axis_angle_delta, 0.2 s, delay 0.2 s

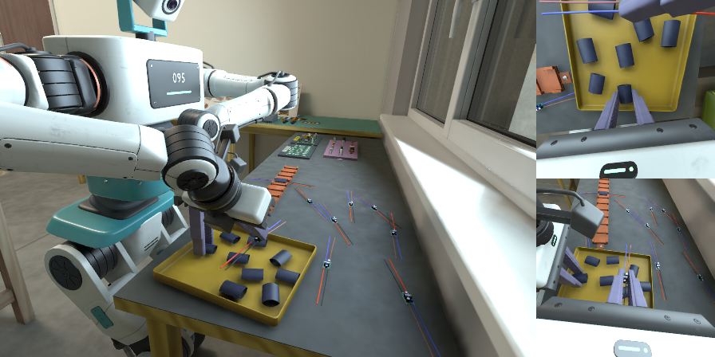R 396 -151 95, 12 68 -72, 99 -17 0, 10. L 264 -125 21, 0 0 -100, 2 -100 0, 30. Base. Camera 545 -613 378, -26 90 -34, 96 29 3

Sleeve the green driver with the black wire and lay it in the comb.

right rotation: -0.02 -0.36 -0.93 0.1; gripper: 0.7
left position: 0.0 0.1 2.9; rotation: -0.02 -0.02 -1.00 0.5; gripper: 2.7
base: 0.0 0.0 0.0
